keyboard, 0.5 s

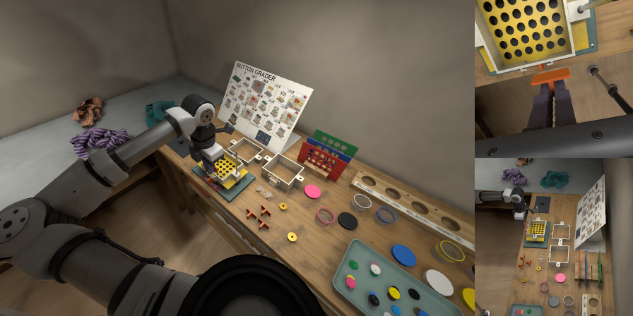R -93 470 387, 1 100 0, 72 -1 -69, 5. Base. Head 10 47. Camera 595, 0 73 68, 100 0 0

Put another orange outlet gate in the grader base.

> a10 f19 w10 x5
